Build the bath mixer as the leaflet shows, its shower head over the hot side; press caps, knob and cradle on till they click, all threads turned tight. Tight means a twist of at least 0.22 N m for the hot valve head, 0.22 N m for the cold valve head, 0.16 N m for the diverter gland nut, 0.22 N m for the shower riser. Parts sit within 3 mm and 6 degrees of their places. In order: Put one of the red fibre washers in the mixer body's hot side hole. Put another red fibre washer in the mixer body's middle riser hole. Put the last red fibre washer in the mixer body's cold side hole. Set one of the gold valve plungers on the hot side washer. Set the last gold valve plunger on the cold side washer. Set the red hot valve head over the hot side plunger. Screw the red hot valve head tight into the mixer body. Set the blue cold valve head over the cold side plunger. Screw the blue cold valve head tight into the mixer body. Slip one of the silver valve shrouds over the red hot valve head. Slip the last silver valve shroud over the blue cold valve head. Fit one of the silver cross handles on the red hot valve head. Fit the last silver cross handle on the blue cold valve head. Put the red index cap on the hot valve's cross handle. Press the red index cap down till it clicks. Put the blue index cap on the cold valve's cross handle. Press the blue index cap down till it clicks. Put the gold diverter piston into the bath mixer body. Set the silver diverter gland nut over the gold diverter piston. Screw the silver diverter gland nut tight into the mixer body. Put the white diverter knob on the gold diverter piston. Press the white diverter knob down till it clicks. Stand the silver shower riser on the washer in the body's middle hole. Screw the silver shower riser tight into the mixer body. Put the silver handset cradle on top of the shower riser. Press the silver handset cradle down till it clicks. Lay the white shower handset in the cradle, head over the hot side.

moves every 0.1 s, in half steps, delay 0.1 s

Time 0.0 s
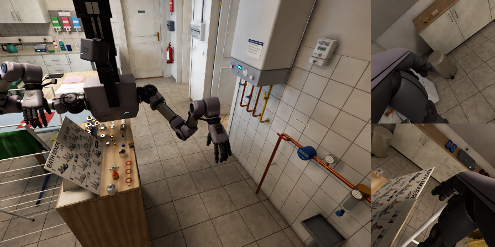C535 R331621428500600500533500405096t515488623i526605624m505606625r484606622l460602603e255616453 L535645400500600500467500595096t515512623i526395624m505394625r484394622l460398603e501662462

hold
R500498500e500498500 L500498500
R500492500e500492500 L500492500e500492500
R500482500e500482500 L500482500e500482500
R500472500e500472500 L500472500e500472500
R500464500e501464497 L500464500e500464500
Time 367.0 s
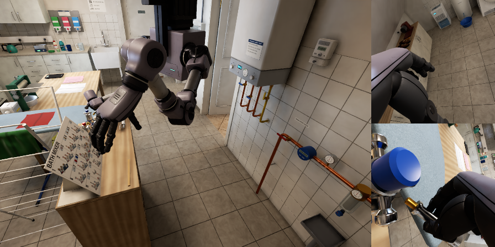C535 R320685563524587544411502545012t515535624i522561625m505561625r488542557l472539551e403634569 L454576343500600500572500570096t515512623i526395624m505394625r484394622l460398603e496593400

R490474515535448481500
R491472512536450483500
R490470511538450482500
R489470509540452481500
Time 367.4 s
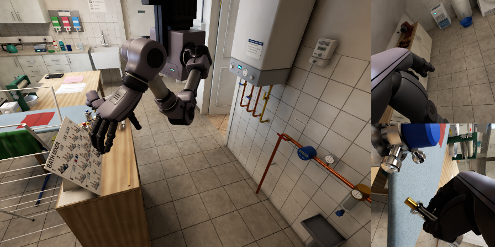C535 R317679567512569571401507510011t515535624i522561625m505561625r488543556l472540550e406635571 L454576343500600500572500570096t515512623i526395624m505394625r484394622l460398603e496593400

R489468504542454480500
R489468502544456481500
R489468502544456481500
R488466500547458481500
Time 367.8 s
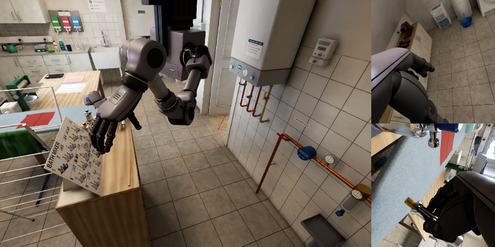C535 R315673569496547588403520485011t515535624i522561625m505561625r488543556l472540550e408635572 L454576343500600500572500570096t515512623i526395624m505394625r484394622l460398603e496593400

R490464499547460481500
R491466493550460482500
R490466492550460482500
R493468488551464484500
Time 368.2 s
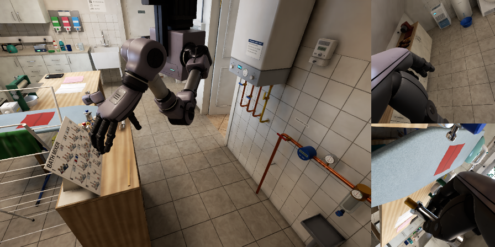C535 R311663568469512594417545467011t515535624i522561625m505561625r488543556l472540550e412636575 L454576343500600500572500570096t515512623i526395624m505394625r484394622l460398603e496593400

R494466485553466483500
R493466481554466485500
R495466480555466486500
R496470477555470486500
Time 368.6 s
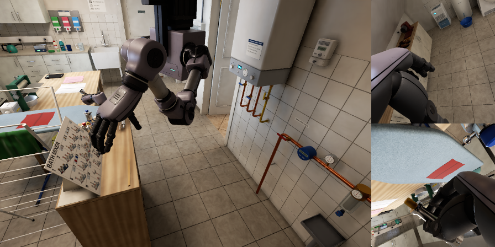C535 R309655564446483582432566469011t515535624i522561625m505561625r488543556l472540550e415637577 L454576343500600500572500570096t515512623i526395624m505394625r484394622l460398603e496593400

R496470474557470487500
R497470472557470487500
R500472472558472489500
R502476468559474490500
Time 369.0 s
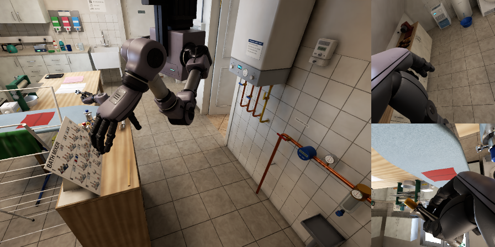C535 R308648557427460556444582486011t515535624i522561625m505561625r488543556l472540550e417637579 L454576343500600500572500570096t515512623i526395624m505394625r484394622l460398603e496593400

R505478465559474490500
R505480462558474491500
R507480461560476492500
R510484462560478495500
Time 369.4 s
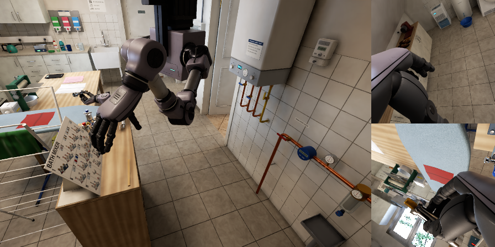C535 R308644550418449526450586510011t515535624i522561625m505561625r488543556l472540550e420637581 L454576343500600500572500570096t515512623i526395624m505394625r484394622l460398603e496593400

R511486459560476495500
R512490458561476497500
R514492457562478498500
R517496458562480498500
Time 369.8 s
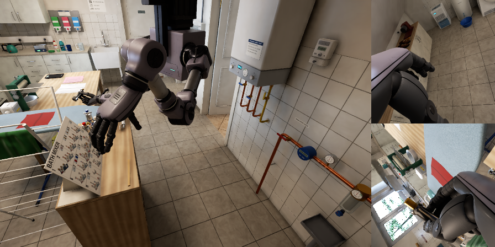C535 R311641538415450484448575541011t515535624i522561625m505561625r488543556l472540550e423637584 L454576343500600500572500570096t515512623i526395624m505394625r484394622l460398603e496593400

R519500458563480500500
R520502460562478503500
R523504461562478503500
R525508460562480503500
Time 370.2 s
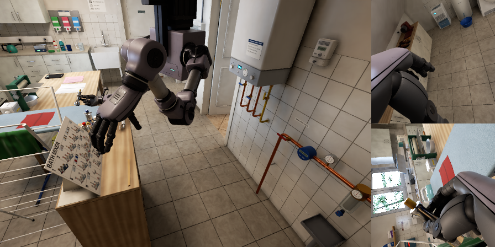C535 R315641529419463455442554560011t515535624i522561625m505561625r488543556l472540550e425636586 L454576343500600500572500570096t515512623i526395624m505394625r484394622l460398603e496593400

R527512459563480504500
R527520459561480506500
R525530460559480505500
R523558463551484504500
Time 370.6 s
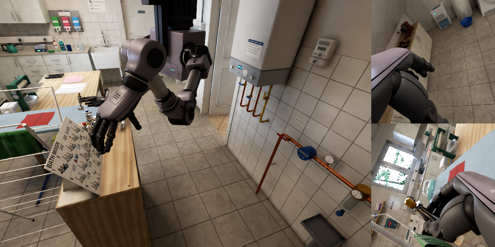C535 R321645520428486432431523569012t515535624i522561625m505561625r488543556l472540550e428636588 L454576343500600500572500570096t515512623i526395624m505394625r484394622l460398603e496593400

R519580473541486503500
R511578484524492502500
R502558496
R500532500
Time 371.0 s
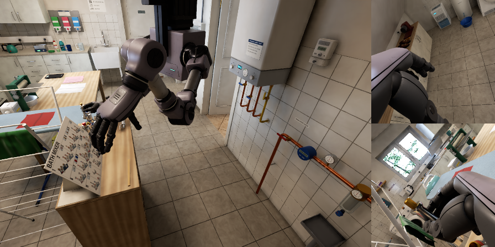C535 R325661513434507425425500566012t515535624i522561625m505561625r488543556l472540550e428637585 L454576343500600500572500570096t515512623i526395624m505394625r484394622l460398603e496593400

Rt506532485m500482490
hold
hold
R498512501503498501500
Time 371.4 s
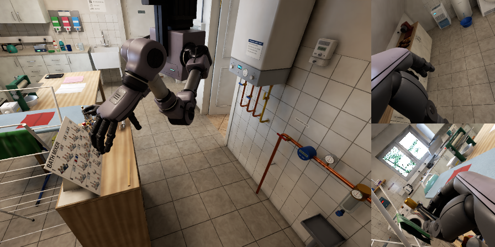C535 R325664513435507425424500566011t516535624i522561625m505561625r488543556l472540550e428637584 L454576343500600500572500570096t515512623i526395624m505394625r484394622l460398603e496593400

R498524501
R498526501503500501500
R500522500
R500520500
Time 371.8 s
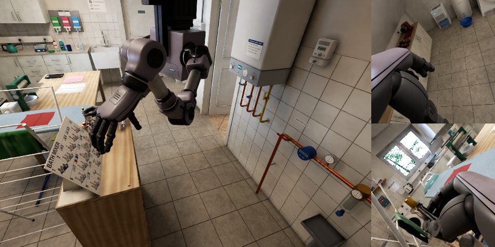C535 R325668514435508424424499565011t516535624i522561625m505560625r488543556l472540550e427638583 L454576343500600500572500570096t515512623i526395624m505394625r484394622l460398603e496593400

R500516500
R500512500
Rt503532485i498481492m500484492
hold
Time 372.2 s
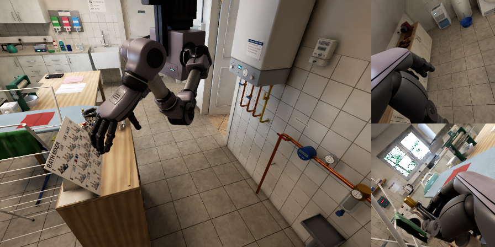C535 R324670513435507424424498565011t517534624i522561625m505560624r488543556l472540550e427638582 L454576343500600500572500570096t515512623i526395624m505394625r484394622l460398603e496593400

hold
R504506502
R504502502
R503500501
R502502499
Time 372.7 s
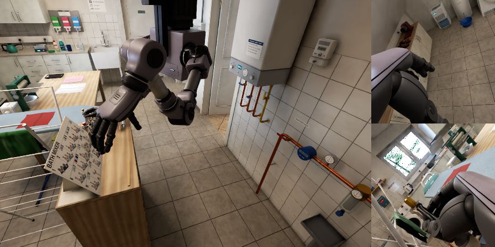C535 R324670513435507424424498565011t516534624i522561625m505560624r488543556l472540550e427638583 L454577343500600500572500570096t515512623i526395624m505394625r484394622l460398603e496593400

R503502501
R502502503500500500500
R500502504t503532485
R498502504
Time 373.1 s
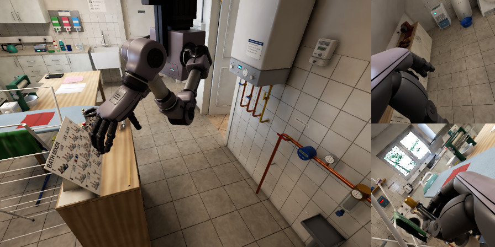C535 R325670514435507424424498565011t516534624i522561625m505560624r488543556l472540550e427638583 L454576343500600500572500570096t515512623i526395624m505394625r484394622l460398603e496593400

R496502500
R496502498
R501504495
R507504496
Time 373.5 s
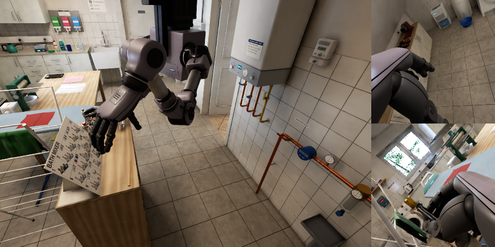C535 R324670513435507424424498565011t516534624i522561625m505560624r488543556l472540550e427638582 L454576343500600500572500570096t515512623i526395624m505394625r484394622l460398603e496593400

R507504500
R505504509
R499504510
R495504508
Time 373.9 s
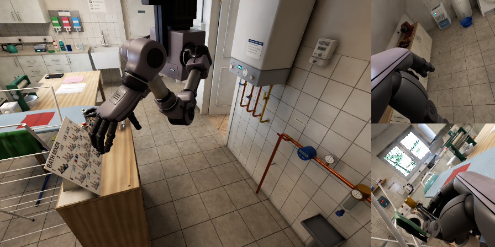C535 R325670514435507424424498565011t516534624i522561625m505560624r488543556l472540550e427638583 L454576343500600500572500570096t515512623i526395624m505394625r484394622l460398603e496593400

R494504501
R495504496
R501504497t501532485m500485493
R504504500
